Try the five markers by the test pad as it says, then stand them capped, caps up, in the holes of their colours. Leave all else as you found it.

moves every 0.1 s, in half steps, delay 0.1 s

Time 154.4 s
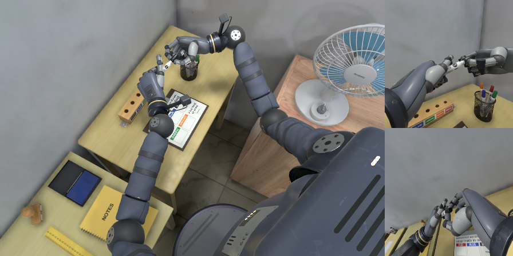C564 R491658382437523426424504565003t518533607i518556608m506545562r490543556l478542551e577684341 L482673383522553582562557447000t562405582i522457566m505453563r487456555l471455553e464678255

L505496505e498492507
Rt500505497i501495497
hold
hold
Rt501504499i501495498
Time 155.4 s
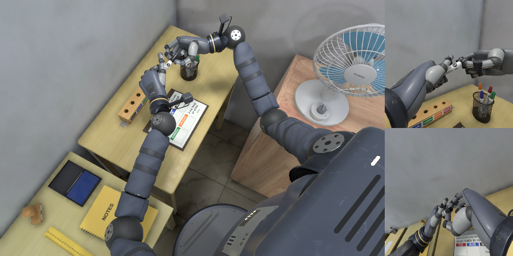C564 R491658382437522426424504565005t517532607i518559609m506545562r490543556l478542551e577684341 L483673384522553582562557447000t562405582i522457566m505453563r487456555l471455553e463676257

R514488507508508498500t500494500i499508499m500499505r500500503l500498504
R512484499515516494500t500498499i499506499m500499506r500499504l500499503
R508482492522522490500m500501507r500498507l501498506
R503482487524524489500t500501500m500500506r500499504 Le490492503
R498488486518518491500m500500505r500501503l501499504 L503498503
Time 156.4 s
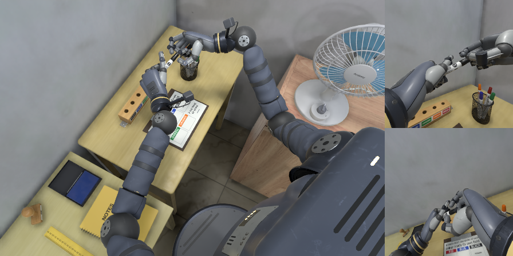C564 R493653381426541447439494579014t518527607i517567607m507544572r490541564l479539559e584686340 L484672386521553582563557447000t562405582i522457566m505453562r487456555l471455553e461673258

R482520478m499499505r500499501 L522486513e500476523
R484522479r500500501 Le499476521
R487522481m499499506 L522486511e497474521
R489518482m500499506 L519488507e494474518
R495510489m500499507 L511490501e490480511
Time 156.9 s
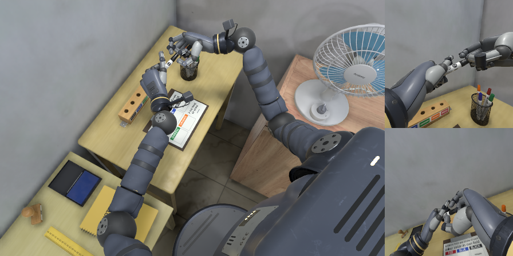C564 R493654382426541448440493580013t518527607i517567607m506544571r490540566l479539560e584686339 L484673386523551583563557448000t562405583i522458566m505453562r487456555l471455553e459671259

R499504496 L503494495e490486503
R502506506491496506500 L498498494e492490500
R499510513487496514500m500501504 L497500495
R494516508487496514500m500501503 L497502497
R487516497490496509500m500500501
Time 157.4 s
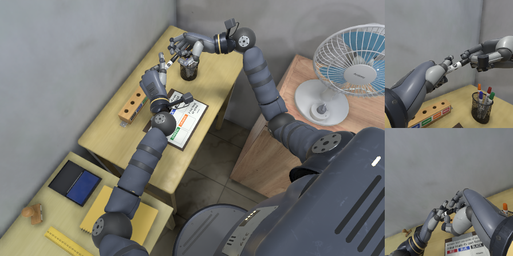C564 R493655382426536443438495578013t518527607i517567608m506542577r490540566l479539560e583686338 L484673385522552582562557447000t562405583i522457566m505453563r487456555l471455553e457669258

R488510493m500500499
R495504495m500500498
hold
R500500500m500500498
hold
hold
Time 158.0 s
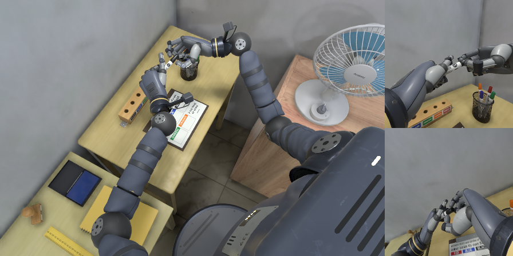C564 R491657382425530441437496578013t518527607i517567608m506543576r490540566l479539560e582688336 L484673385521553582562557447000t562405583i522457566m505453563r487456555l471455553e457669258

Rm500501499
hold
R500500500499502502500t500505499i501495500
R502502499498502507500
Rt500504500i500495500
R502502499499502502500i500495500
Rt500501500i500495500
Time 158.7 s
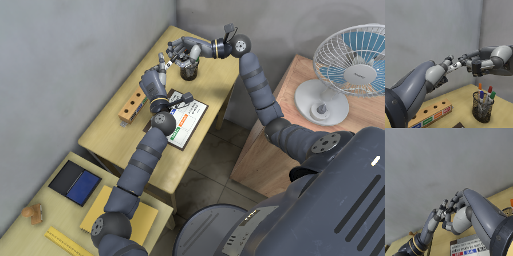C564 R491657382424527441438495578007t518531606i518562608m506544574r490540566l479539560e581689335 L484673385521553582562557447000t562405583i522457566m505453563r487456555l471455553e457669258

R500500500500500500500t500502500i501495500
Rt500503500i500500499
Rt500504498i501495497
Rt502516490i503483489m500500497r500500498l500500498
Rt504526482i506475481r500500497l501500497
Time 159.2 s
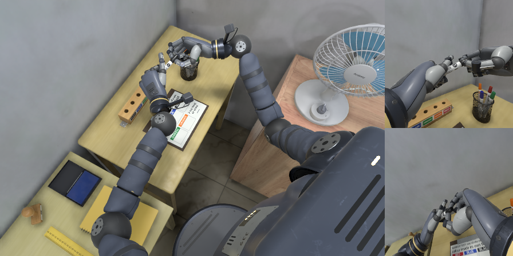C564 R491657382424527441438495578002t517534606i518559607m506544574r490540566l479539560e581689335 L484673385522553582562557447000t562405583i522457566m505453563r487456555l471455553e457669258

Rt505529478i507473477m500500497r500500497 L499500498
Rt505530477i507472476m500500497r500500497l501501497
R502498501t505530476i507471476m500500497r500500497 L498500499
Rm500500497r500500497l500500498 L497500497
R503498503m500500497r500500497l500500498
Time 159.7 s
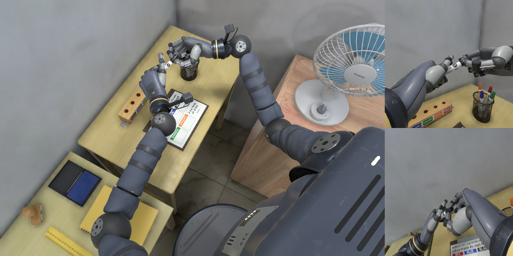C564 R492657382424527441438495578001t517535607i518559608m506544569r490540561l479540555e582689335 L484673384521553582562557447000t562405583i522457566m505453563r487456555l471455553e456669258

hold
Ri507470474m500500497r500501497l500501498
hold
Rm500500497l500501498
Rm500501498r499501499 Lt502499498i501487515m500492521r500494521l500497516
Lt503499497i501461536m500464545r499461548l499489530
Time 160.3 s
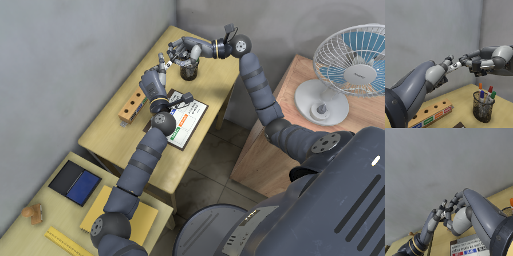C564 R492657382424527441438495578001t517535607i518559609m506544564r491541557l479541552e582689335 L483673384521553582562557447000t562405583i522457566m505453563r487456555l471455553e456669258

R500498500 Lt502499497i501461532m500460543r499466544l499488527
Ri507470474r500502499l500501499 L501500502i500482514m500482517r499482518
Li500502500m500501500r500502500l499493505
Li500509498r501507497
R505498503 L497502495m500503499
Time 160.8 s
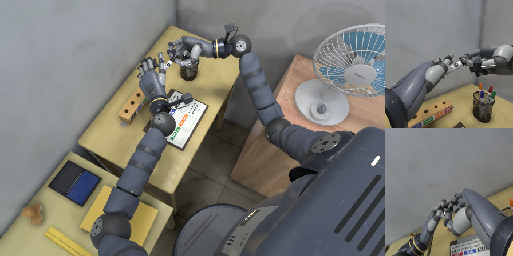C564 R492657382423527442438495579001t516536607i519559608m506545563r490543556l478542551e582689335 L483673384521553582562557447000t565404579i523426600m505426605r487431600l470443584e456669258

R510494508 L491504490
R516490514 L481508484
R524486520 L476512480
R527486524502500499500 L472516474
R524488520504498499500 L470518473e477508469
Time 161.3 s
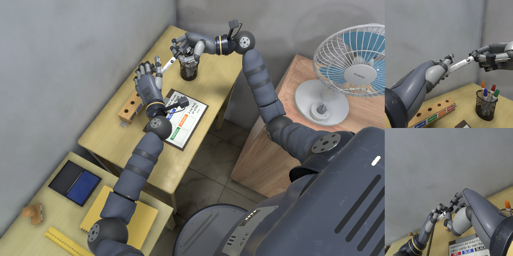C564 R495655385423527442438495579001t516536607i518559608m506545563r490543556l478542550e583687337 L480675381521553582562557447000t565404579i523430599m505428605r488433599l469440585e454671255

R511494511510496497500 L469518471e477506469
R492502500517494495500 L469516471499498498500e481508468
R476512486525492491500 L471518470e485510467
R465520476530490490500 L471520470e485510467
R457522472535490491500 L473520468500498500500
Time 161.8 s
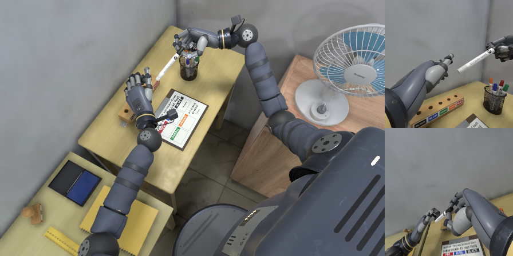C564 R496655387427537442435488575001t516536607i518559608m506545563r490543556l478542550e583685340 L472680374521553582563557447000t565404579i523431599m505428605r488433599l469440585e449673246

R455522471537490490500 L471518468
R457524470536490488500 L471520468499498498500
R457524470534488489500 L471520470499496498500
R457524470534488489500 L473518470
R457524470534490489500 L473518470498498499500e485502467
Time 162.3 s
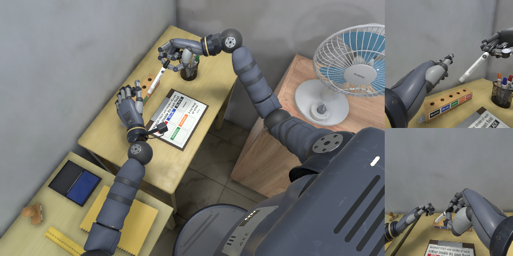C564 R485663380438561451425473561001t516536607i518559608m506545563r490543556l478542550e580684341 L464685365520553582565556449000t565404579i523431599m505428605r488433599l469440585e446676236

R457524470534490489500 L471520468498498499500e485500467
R457524470534488489500 L473520468e491504465
R457524470537488490500 L473520468500498500500e495506466
R456526468537490490500 L471520470500496500500e493506467
R458526468534490489500 L474518472499496498500e494506469
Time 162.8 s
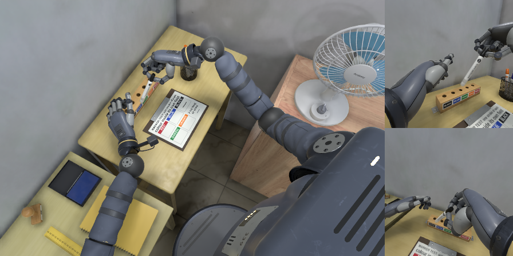C564 R474670372450581469417464542001t516536607i518559608m506545563r490543556l478542550e575683342 L457690357518554582566555449000t565404579i523431599m505428605r488433599l469440585e444678227

R458526468534490489500 L476516473
R455524473533490491500 L482512480
R455524477527490493500 L488508487
R455522487519494493500 L494502493
R456520497512498497500 L498502499
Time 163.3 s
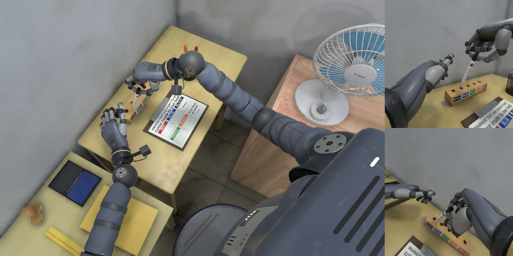C564 R462677365459591491410462522001t516536607i518559608m506545563r490543556l478542550e568682342 L451694351518554582567554450000t565404579i523431599m505428605r488433599l469440585e443679221

R463514502506498498500
R478508502
R490502501
hold
hold
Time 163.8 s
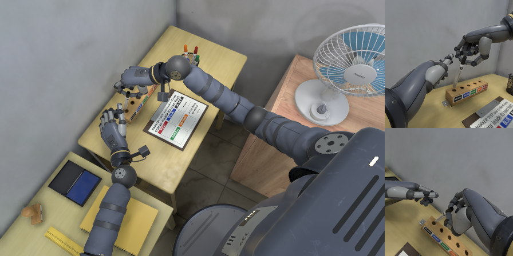C564 R454681365462592495409463518001t516536607i518559608m506545563r490543556l478542550e562681341 L451694351517554582568554450000t565404579i523431599m505428605r488433599l469440585e443679220

R501508502494500502500
R501516504492498502500t507529475
R501516504494498502500
R502512501
R508508498
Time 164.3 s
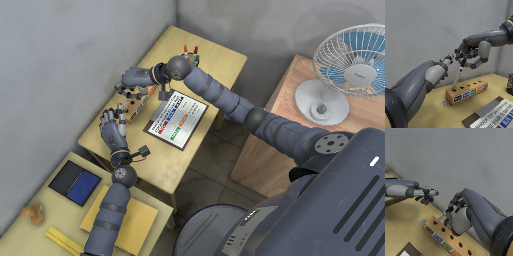C564 R454683366461591491409463519001t517536607i518559608m506545563r490543556l478542550e562682341 L451694351517554582568554450000t565404579i523431599m505428605r488433599l469440585e443679220

R510504497499500498500
R504500499498500492500
R492498500496498486500
R478496504494500477500
R469496506494500469500
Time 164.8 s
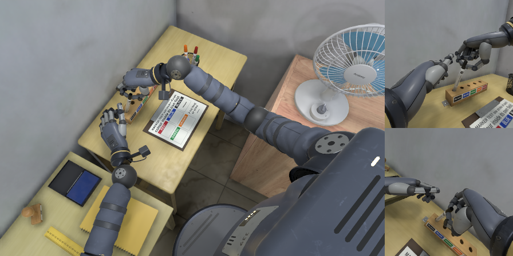C564 R455684366465593490407468519001t517536607i518559608m506545563r490543556l478542550e561681342 L451694351517554582568554450000t565404579i523431599m505428605r488433599l469440585e443679220

R467494507494500469500
R469496506494500470500
R478502504497500480500
R488508501
R496520501
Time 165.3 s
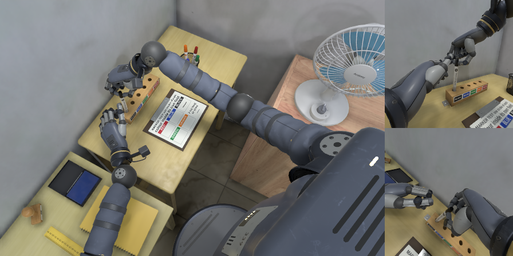C564 R448684367490598484402493520001t517536607i518559608m506545563r490543556l478542550e546668346 L451694351517554582568554450000t565404579i523431599m505428605r488433599l469440585e443679220

R498528501500500500500
R500530500
R498524501
R500514500
hold
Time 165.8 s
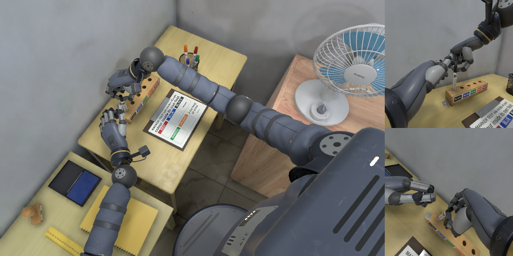C564 R447691367490598484402494520001t517536607i518559608m506545563r490543556l478542550e546670344 L451694351517554582568554450000t565404579i523431599m505428605r488433599l469440585e443679220

R500500500
hold
hold
Rt506524483i506476483
Rt502509495i501490495
R500494500t500499500i500501500
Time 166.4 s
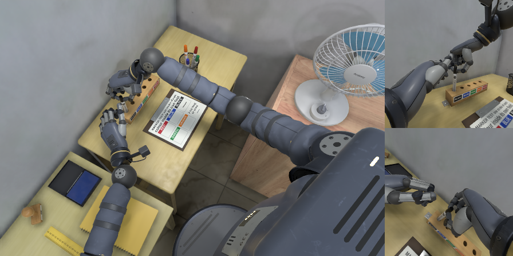C564 R447691367490598484402493520001t517535607i518559608m506545563r490543556l478542550e546670344 L451694351517554582568554450000t565404579i523431599m505428605r488433599l469440585e443679220

R502488499t500498500i500502500
R510474508502504499500t500497500i500504500
R525464516504510499500t500496500i500504500
R548464533508516500500t500489499i499511499m500499505r500498504l500498504
R568474546510524499500t500491500i499508499m500498507r500499503l500499503
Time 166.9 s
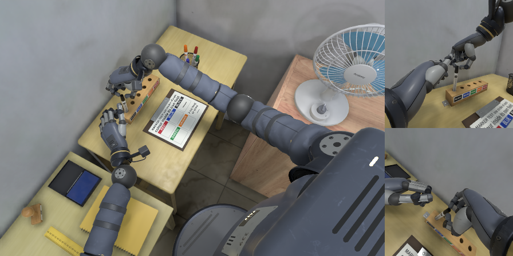C564 R449686369490599486403493523007t517532607i518563609m506545563r490543556l478542550e547669346 L451694351517554582568554450000t565404579i523431599m505428605r488433599l469440585e443679220

R581484557512530499500m500498507r500498507l501498505
R587490562514532498500t500499500m500500506r500499504l501499502
R591494561514532498500m500501504r500500504l500500502
R591494561514532498500m500501503r500500502l500500502
R589494563514532498500r500500502
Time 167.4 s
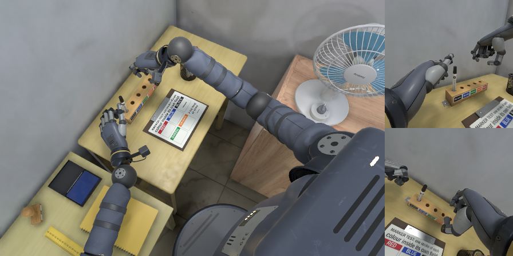C564 R471682384489599501412490547018t517523607i517571608m506543573r490541563l478540556e565673350 L451694351518554582568554450000t565404579i523431599m505428605r488433599l469440585e443679220

R587494564514532498500r500500502
R587494562514532496500r500500502l500500502
R586496560514532496500r500499501
R579504556512528499500
R568514546508520500500l501500501
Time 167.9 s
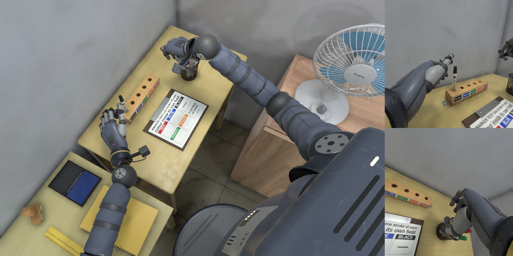C564 R495680402493598516430483569019t517523606i517571608m506544574r490541566l478540559e582674351 L451694351517554582568554450000t565404579i523431599m505428605r488433599l469440585e443679220

R546516533506512498500
R526514520
R510510508
hold
hold
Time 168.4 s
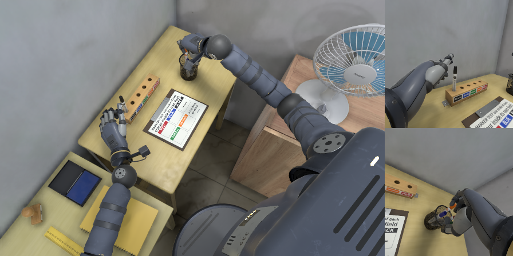C564 R506684410495598522437480575019t517523606i517571608m506544574r490540566l479540560e590674350 L451694351517554582568554450000t565404579i523431599m505428605r488433599l469440585e443679220

hold
hold
R498500499
hold
hold
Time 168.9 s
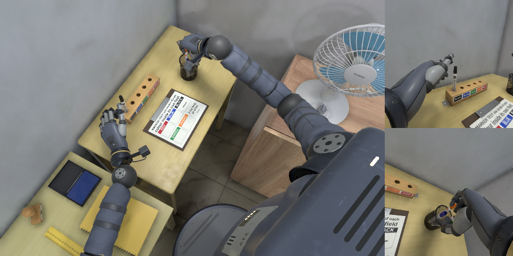C564 R506684410495598522437480575019t517523606i517571608m506544574r490540566l479540560e590675350 L451694351517554582568554450000t565404579i523431599m505428605r488433599l469440585e443679220

hold
hold
hold
hold
hold
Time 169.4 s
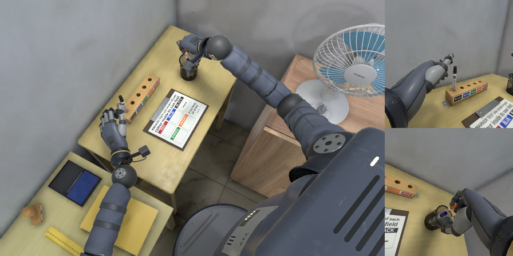C564 R506684410495598522437480575019t517523606i517571608m506544574r490540566l479540560e590675350 L451694351517554582568554450000t565404579i523431599m505428605r488433599l469440585e443679220

hold
hold
hold
hold
hold
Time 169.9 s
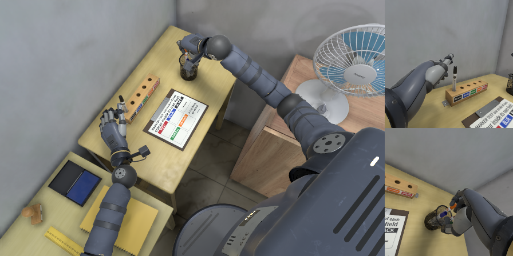C564 R506684410495598522437480575019t517523606i517571608m506544574r490540566l479540560e590675350 L451694351517554582568554450000t565404579i523431599m505428605r488433599l469440585e443679220

hold
R500502500t500502500i500498500
R500508500501500502500t500505500i500495500
R501516502502500501500
R501520504502502501500i501495500
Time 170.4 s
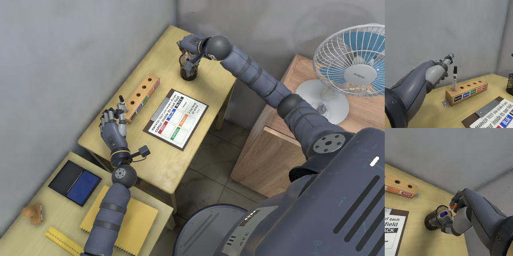C564 R506685410495597522437480575016t517525607i517568608m506544574r490540566l479540560e590675350 L451694351517554582568554450000t565404579i523431599m505428605r488433599l469440585e443679220

R502524506i501495500
R502528506502500501500t501501500i501495500
R499522504t500502500i500495500
R499514502t500503500i500495500
Rt500504500i500495500
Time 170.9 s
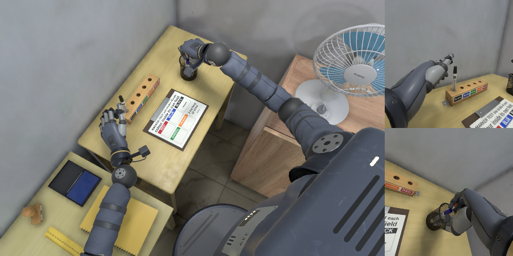C564 R506691411494597524438478575008t518529607i518561608m506544574r490540566l479540560e591677348 L451694351517554582568554450000t565404579i523431599m505428605r488433599l469440585e443679220

R500498500t500504500i501495500
R500486500i500497500
R501470498t501508495i502491494m500500499r500500499l500500499
R501444498t503518489i504483487m500500497r500500497l500500497
R499420496t504525483i506477481
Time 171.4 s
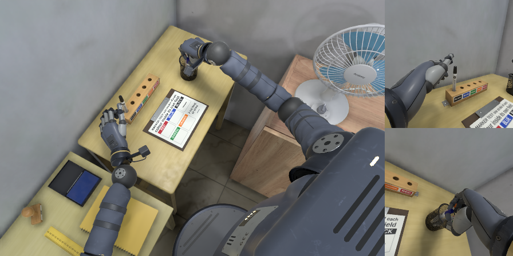C564 R506689411494597524438478575003t517533607i518557609m506544574r490540566l479540559e591677348 L451694351517554582568554450000t565404579i523431599m505428605r488433599l469440585e443679220

R498408494497500503500t502521487i505480485m500500497r500500497l501500497
R498410492493500504500t500519489i504482488m500500497r500500497
R494430487488498509500t498514492i503486491m500500497l501501498
R489456480482496517500t498513493i503487492m500500497r500500497l500500498
R488476476477494523500m500500497l500500498
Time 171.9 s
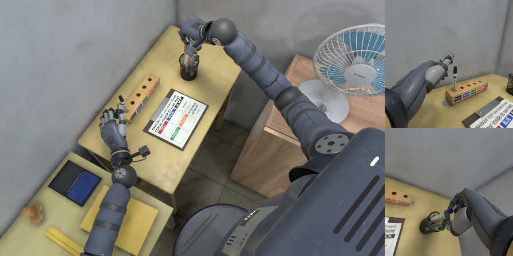C564 R505667409490598519438479576002t520533607i518557609m506544569r490540561l479540555e586669354 L451694351517554582568554450000t565404579i523431599m505428605r488433599l469440585e443679220

R488488476473494524500m500500497r500501497l500500498
R488494476471496524500
R485494475472496526500m500500497l500501498
R485494473472494526500m500501498r499501499 L502498501
R486496473472494526500 L505496505
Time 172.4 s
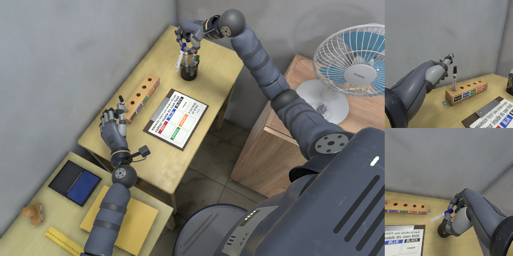C564 R500663402468595495439484578002t519533607i518557609m506544565r490541558l479540552e584672352 L451694351517554582568554450000t565404579i523431599m505428605r488433599l469440585e443679220

R487496474472494526500 L514492513
R485496475472494526500m500501499r500501499l500501499 L520488520
R485496475472494526500 L525484524500498500500
R485496473471496524500 L525482524
R485496473471496524500 L528482526e502490532
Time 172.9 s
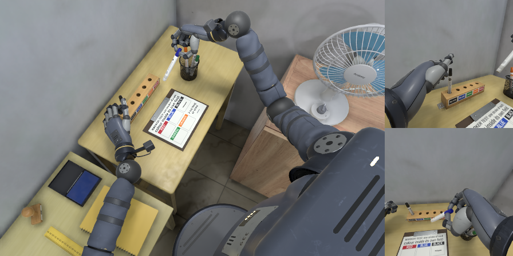C564 R496661393448579469438489578003t519533607i518557609m506545562r490542556l478542551e581678348 L455692354517554582568554451000t565404579i523431599m505428605r488433599l469440585e444679225

R485496473472494526500 L528482526
R485498473472494526500 L528480528
R485498473474494526500 L528484526
R485498475475496523500 L525482524
R488498478477496521500 L520486520
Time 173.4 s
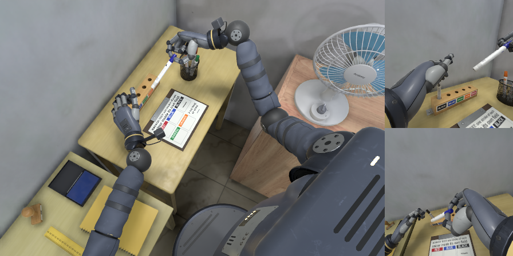C564 R491660385434554448436495577003t519533607i518557609m506545562r490542556l478542551e577684341 L462687362517554582568554451000t565404579i523431599m505428605r488433599l469440585e446677233

R492498486485496514500 L514490513498500501500
R496500493491498506500 L508494508
R497500497497500503500
hold
R499498498
